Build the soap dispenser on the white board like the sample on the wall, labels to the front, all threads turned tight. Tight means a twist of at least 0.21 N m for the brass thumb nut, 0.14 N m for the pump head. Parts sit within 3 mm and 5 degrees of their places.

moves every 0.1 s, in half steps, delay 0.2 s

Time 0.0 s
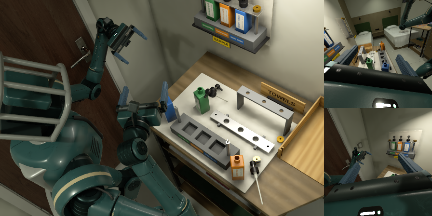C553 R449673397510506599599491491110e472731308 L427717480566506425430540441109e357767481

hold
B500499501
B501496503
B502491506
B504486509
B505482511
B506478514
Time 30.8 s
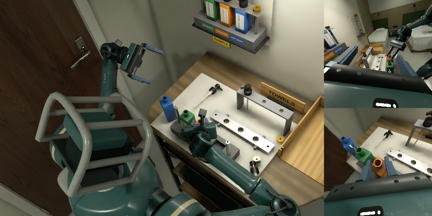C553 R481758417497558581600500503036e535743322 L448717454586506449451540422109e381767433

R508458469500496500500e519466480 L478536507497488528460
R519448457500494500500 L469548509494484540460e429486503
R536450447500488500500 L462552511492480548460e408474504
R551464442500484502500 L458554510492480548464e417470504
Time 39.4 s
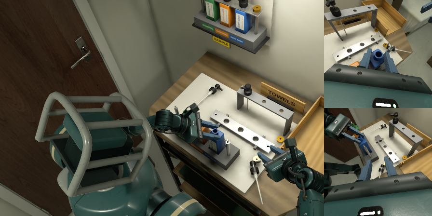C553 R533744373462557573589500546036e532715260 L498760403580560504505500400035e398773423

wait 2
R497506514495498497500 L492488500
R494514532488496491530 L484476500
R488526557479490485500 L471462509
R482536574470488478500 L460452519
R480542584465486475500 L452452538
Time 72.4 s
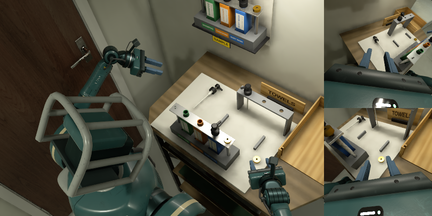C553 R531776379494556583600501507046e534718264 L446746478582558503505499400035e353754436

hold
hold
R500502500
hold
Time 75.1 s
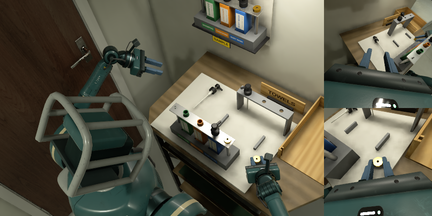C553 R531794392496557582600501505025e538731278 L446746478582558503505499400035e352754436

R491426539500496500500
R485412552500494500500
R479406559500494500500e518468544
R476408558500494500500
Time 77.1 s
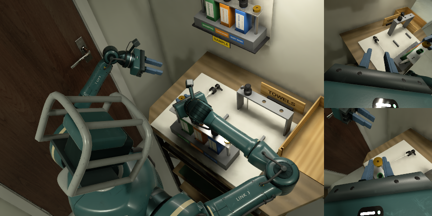C553 R463743436463557573589501545025e536717339 L446746478582558503505499400035e353755436

R485526503
R496518499
R500510498
hold
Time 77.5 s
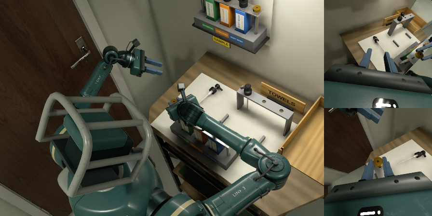C553 R457750437460557572588501548025e532721344 L446746478582558503505499400035e353755436

R500502500
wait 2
R500502500
R500506500
R500508500
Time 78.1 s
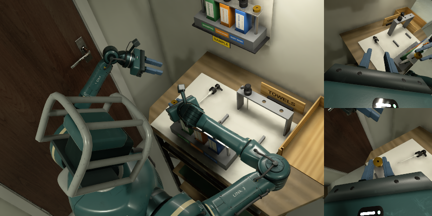C553 R457751437460557572588501548025e532722344 L446746478582558503505499400035e353755436

R502510499502500500500
R502512499
R500510500
R500508500
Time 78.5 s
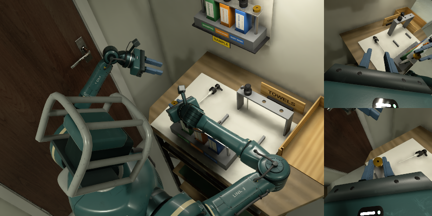C553 R457752437460557572588500548025e532723344 L446746478582558503505499400035e353755436

R500506500
hold
hold
R500504500
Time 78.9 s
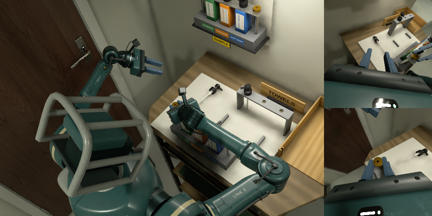C553 R457754437460556573588500548025e532725343 L446746478582558503505499400035e353755436

R500506500
R500506500
R500502498500500500513
hold
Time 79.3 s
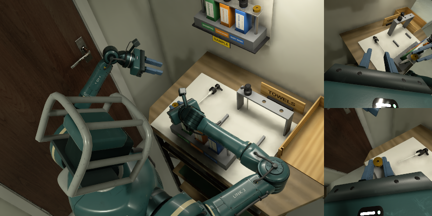C553 R457755437460556573588500548025e532725343 L446746478582558503505499400035e353755436

hold
R500500500
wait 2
R503490497 L502500492493494504500
R507476489499496496500 L506500485482486508503
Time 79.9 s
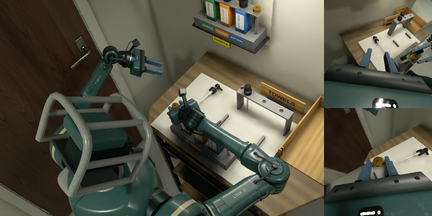C553 R457755437460556573588500548038e532725343 L446746478582558503505499400035e353755436

R512460476500488482500 L511500474468474515500
R517454465502476466500 L513502464455464522500
R524458461503466453500 L512500460453458525500
R529464458505458448500e509412480 L514500458455454526500
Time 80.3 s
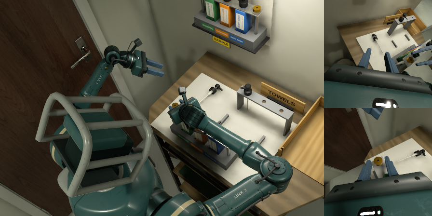C553 R459751434461558571586495551038e533720342 L448746475578563503515486402038e354753438

R533472457503454447500 L514500458455450526500
R537478460500452449500 L514500458457446524500
R541482460500450451500 L512498458461446525500e546480524
R542486461500448451500 L513498456463444526500e537462527
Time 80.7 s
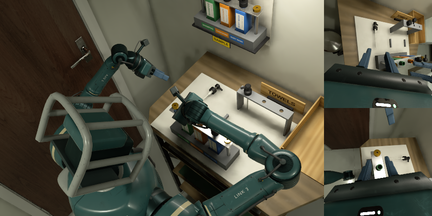C553 R464743425466570562560466572038e536702337 L451746466563578503551462423038e361749443

R542488461499444452500 L513498456465442526500e527446531
R544492463496444456500 L510498457469440525500e527440531
R544492463496442458500 L510500459471440526500e533444527
R544494461495440460500 L510500457473438524500e536444523
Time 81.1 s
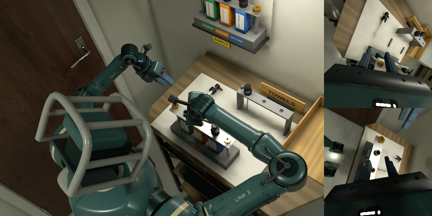C553 R473740417472582550513451586038e537694332 L454745457545589502583459463038e369741449

R546496462493440463500 L510502457477436525500e538444520
R546498462490438465500 L508504459481436526500e541444516
R546498464492436467500 L508510461483436527500e542444512
R544504463491436469500 L507516463488436526500e539448509
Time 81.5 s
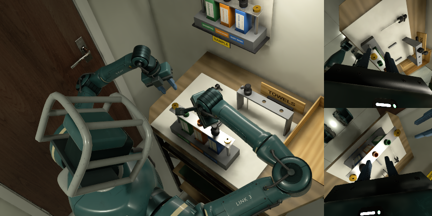C553 R483739408480591536462458583038e538692327 L456745447527596502596473511038e376729454

R543508465488436472500 L506524468492442525500e534456506
R543514467486436474500 L506530477495452519500e528464503
R541522469485434478500 L504536484497466514500e514478501
R540530471484434480500 L502538490498478508500e508488500
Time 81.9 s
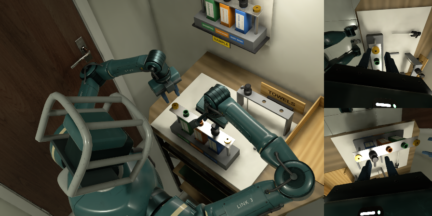C553 R493739401488597522420477556038e539691325 L458748440507600501584494555038e385718456

R534540478483440484500 L501536494499490504500e502498500
R527546484484450488500 L500530498
R519548490490466491500 L500518500
R512544495495480495500 L500510500
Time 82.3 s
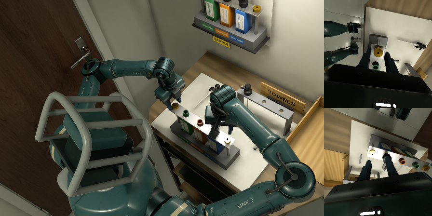C553 R501745395496600507401495515038e540693325 L458756437499600500572500569038e387715457

R505538497 L500506500
R500532498
R500520500500500500500
R500512500 L500500500
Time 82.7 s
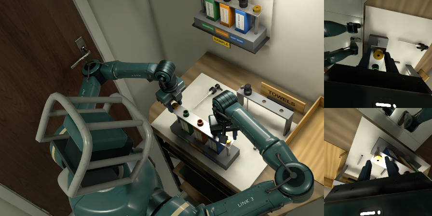C553 R504755393500600501400500497038e540698326 L458759437499600500572500569038e387716457

hold
R500502500
hold
hold
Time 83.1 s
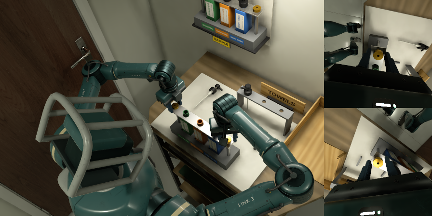C553 R504758393500600501400500497038e540699327 L458759437499600500572500569038e387716457

R500500502500500500494 L502498500500500500493
R498502501500500500483 L504496499500500500483
R498502501
hold
hold
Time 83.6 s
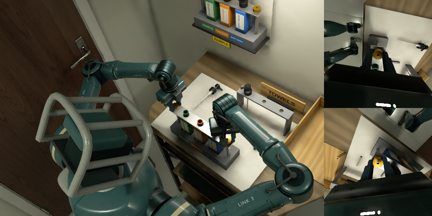C553 R504758393500600501400500497027e540699327 L459759437499600500572501569027e387716457

R498502500500504500493 L502500500500506500492
R498502500498528500500 L502500500500530500500
R498502500498556500504 L502500500500560498500
R498502501500582500500e497488503 L502500500498588500500
R498502501500602500500 L502500500498606500500
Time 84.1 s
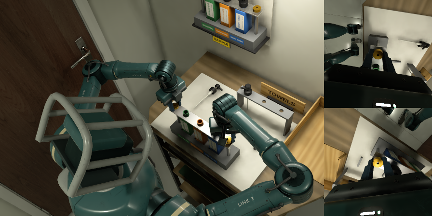C553 R504758393500600501400500506027e540699327 L459759437499600500578501562026e387716457

R498502501500612500500 L502500500500612498500
R498502501500614500500 L502500500500614498500
R498502501500614500500 L502500500498614500500
R498502501500614500500e498486500 L504500501498614500500
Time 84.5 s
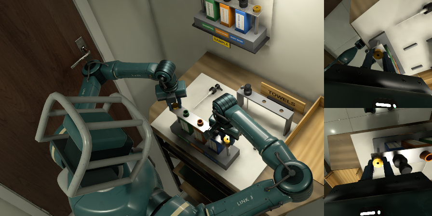C553 R504758393500600500427500569027e540697327 L459759437499600500600501495026e387716457

R498502501502612500500 L504500501499612498500
R496502501500612500500 L504500499499614498500
R497502503500614500500 L504500499500614498500
R500502502500614500504e496486501 L504500499499614498500
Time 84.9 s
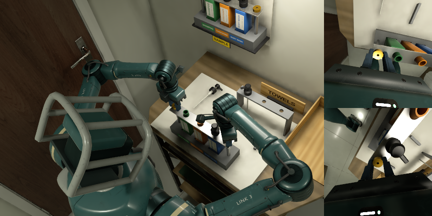C553 R504758393500600500502500600027e539695327 L458759437499600500564500423026e387716457

R500502502500612500500 L504500499498614500500e502492500
R500502502500612500500 L504500499498616500500
R500502502500612498500 L504500499498614500500
R500502502500612498500 L504500499499612498500
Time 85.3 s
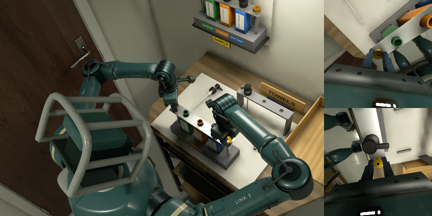C553 R504758393500600500576500565025e539693327 L459759437499600500485500401026e387716457

R500502500500612500500e496484501 L502500499499614498500
R500502500500614500500 L500500500498614500504
R498502500500612500500 L501500502500612500500
R498502501500612500500 L501500502500612500500
